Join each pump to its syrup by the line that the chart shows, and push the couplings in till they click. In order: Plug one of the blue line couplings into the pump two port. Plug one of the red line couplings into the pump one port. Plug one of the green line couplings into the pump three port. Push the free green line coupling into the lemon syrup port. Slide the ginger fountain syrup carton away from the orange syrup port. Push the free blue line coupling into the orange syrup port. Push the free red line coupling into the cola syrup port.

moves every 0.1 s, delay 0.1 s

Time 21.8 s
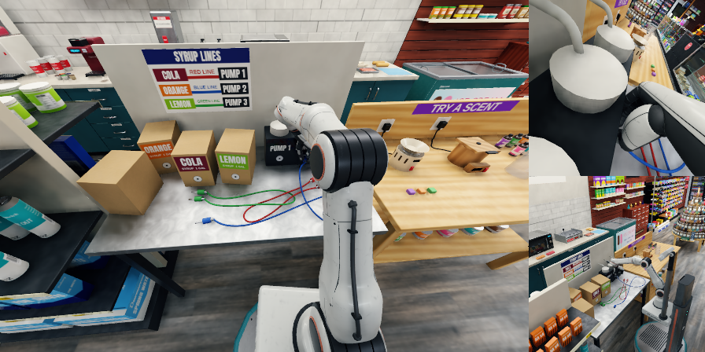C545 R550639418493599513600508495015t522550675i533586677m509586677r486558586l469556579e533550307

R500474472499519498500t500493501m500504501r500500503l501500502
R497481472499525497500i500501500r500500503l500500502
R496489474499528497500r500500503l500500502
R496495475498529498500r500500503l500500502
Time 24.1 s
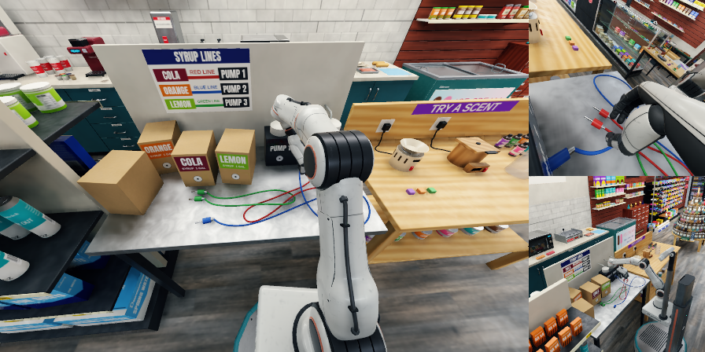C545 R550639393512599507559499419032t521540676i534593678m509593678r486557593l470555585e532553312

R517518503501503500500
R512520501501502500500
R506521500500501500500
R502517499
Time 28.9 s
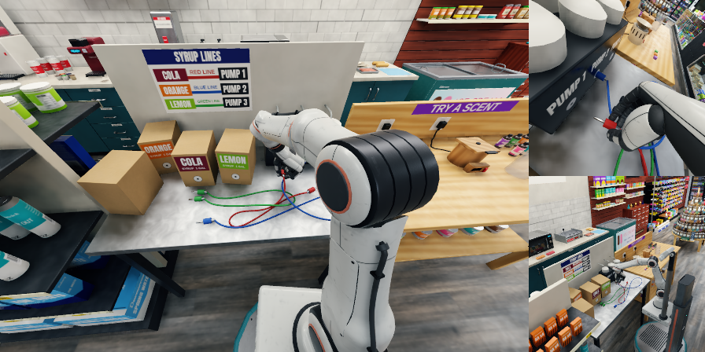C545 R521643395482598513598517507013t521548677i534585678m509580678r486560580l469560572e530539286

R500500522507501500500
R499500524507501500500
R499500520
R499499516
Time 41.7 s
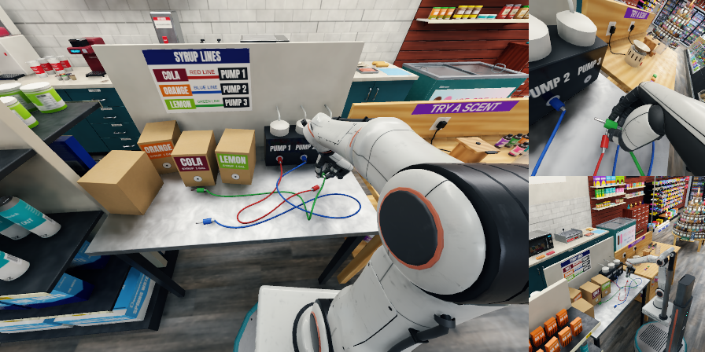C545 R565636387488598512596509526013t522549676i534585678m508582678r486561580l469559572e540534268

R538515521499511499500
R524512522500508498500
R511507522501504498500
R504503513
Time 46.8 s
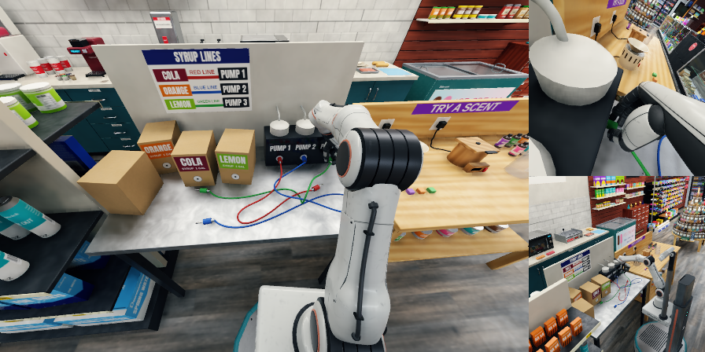C545 R581643419492598516600508498013t521549676i534585678m508582678r486561580l469559572e544548305

hold
hold
R499499504501500500500
R498499507501501500500
R498498508500501500500
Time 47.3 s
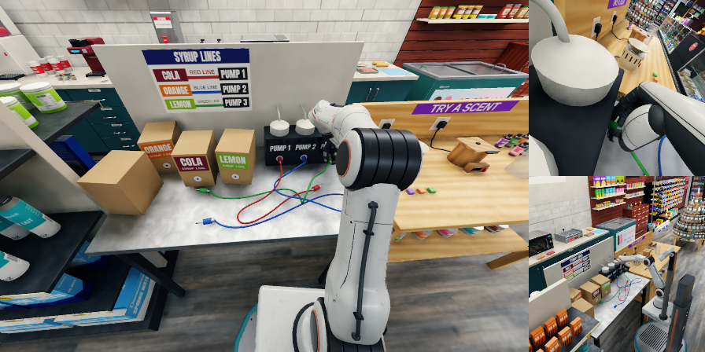C545 R581643420492598516600508498013t521549676i534585678m508582678r486561580l469559572e544548305

R497497508501501500500
R497498509
R497499510
R498498511
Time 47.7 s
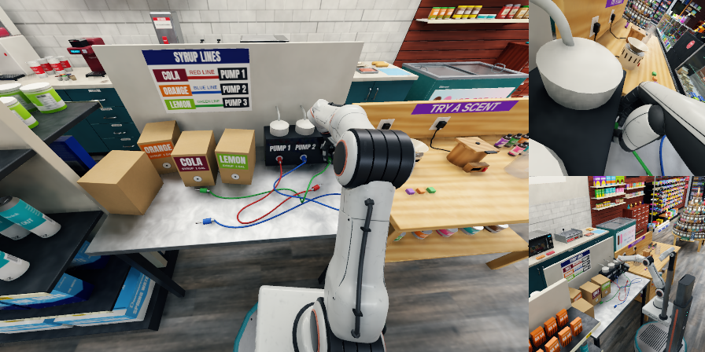C545 R580643421492598516600508495013t519550676i534585678m508583678r486561580l469559572e544550308

R498498510
R498498508
R498498508
hold
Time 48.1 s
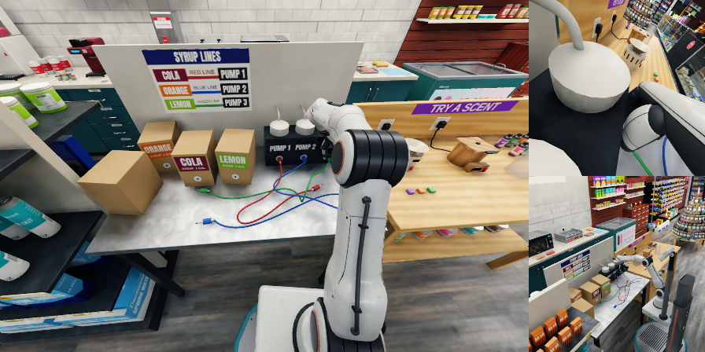C545 R580643424493598516600508495013t519550676i534585678m508583678r486561580l469559572e544551310

hold
R499498504501498500500
R499498500
R500499498501498500500
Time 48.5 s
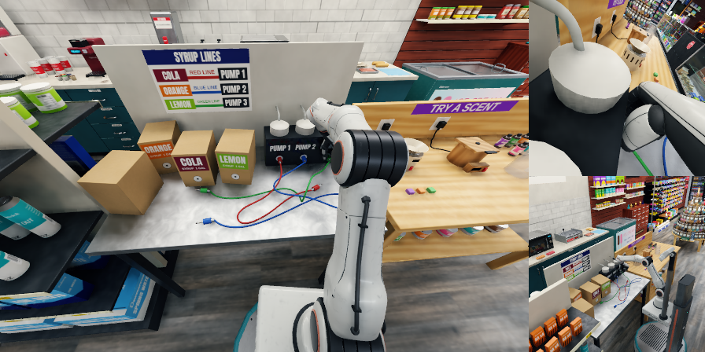C545 R580643424492598516600508495013t519550676i534585678m508583678r486561580l469559572e544551310

R500499497501498500500
hold
R500499498500499500500
hold
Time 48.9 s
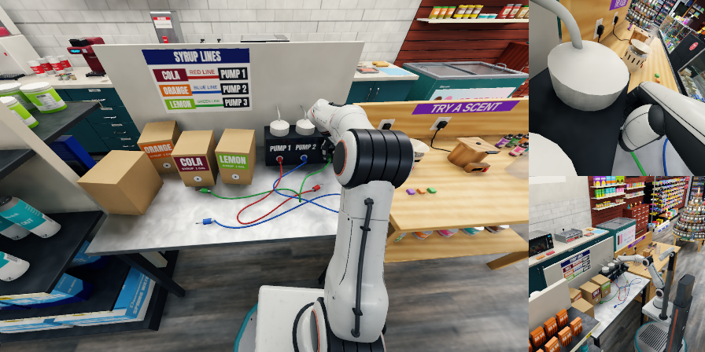C545 R580643423492598517600508497013t521550676i534585678m508583678r486561580l469559572e544550308

hold
hold
hold
hold
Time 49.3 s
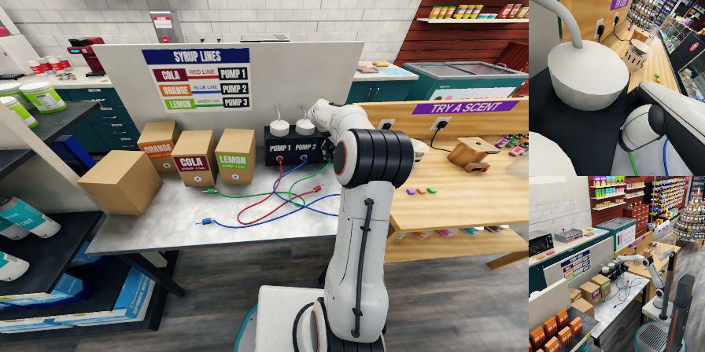C545 R580643423492598517600508498013t521550676i534585678m508582678r486561580l469559572e544550307

hold
Rt503522493i497487496m500489495l500500501
R500497498t502511496i498494497m500497497r500500504l502497503
R501488491t501497500i499503499m501506499r500495508l501498506
R498478483500498500500t500491501i500507500m500510500r500497512l501498507
R486471475500494498500t499489501i500507500m500510501r500498509l500499505
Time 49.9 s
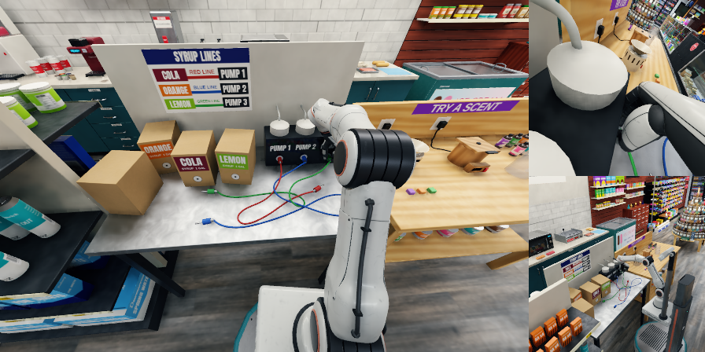C545 R580641421492598517600508498014t522550675i533586678m509584677r486559584l470557575e544549306

R472474471500489495500t499492501m500505501r500501505
R458481471500485493500t500498500i500501500r500500502l500500502
R449489471501483493500l500500502
R446494472501481493500l500500502
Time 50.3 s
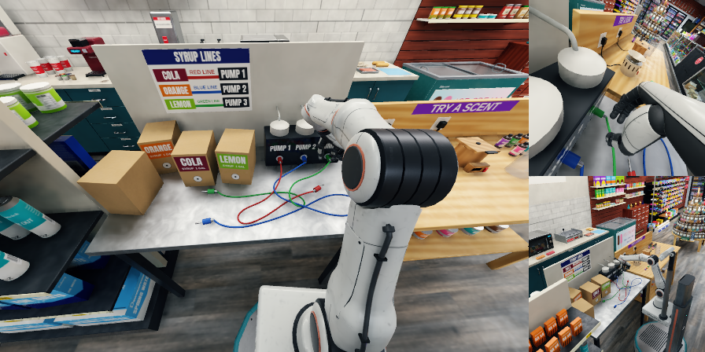C545 R569631410496598517599502514032t521540677i533593678m509593678r486557593l469556581e539540290

R446496473502481494500l501500502
R445497473502481494500l501500502
R447497473502481495500
R445497472503480495500l500499501
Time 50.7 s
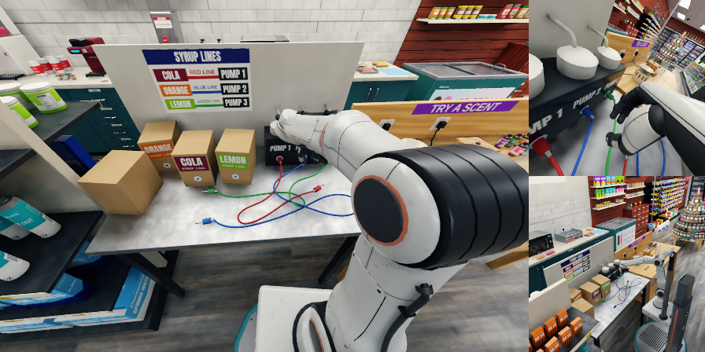C545 R545629399502598520591490541032t521540676i534593678m509593678r486557594l470556583e536534272

R446497472504480495500
R446498473504480496500
R447498474504480497500
R447498474505480497500
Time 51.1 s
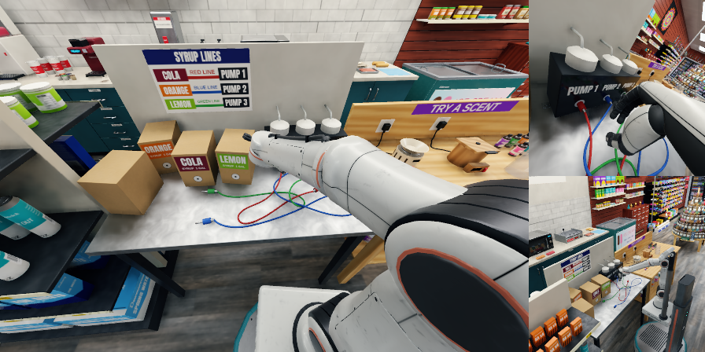C545 R521627387504596528572478566032t521540676i534593678m509593678r486557594l470555584e539533258

R447498474505480497500
R446498475505480497500
R445498478504480498500
R444499484503480499500
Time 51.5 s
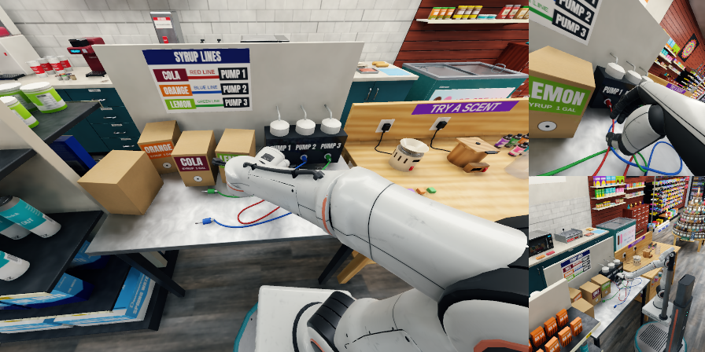C545 R497626376501593537548467581032t521540676i534593678m509593678r486557594l469555584e544533251

R443499491503480499500
R442499498503480499500
R442500503502481499500
R445505506502482499500
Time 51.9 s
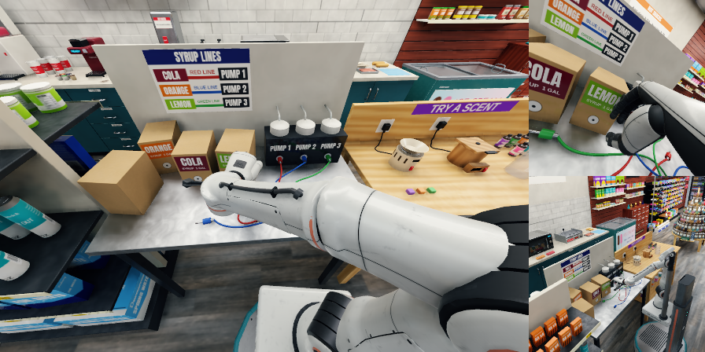C545 R471626371494591542520460590032t521540676i534593678m509593678r486557594l470555584e542533254

R451510508502484500500
R466518506501488501500
R483523503500494501500
R495515502
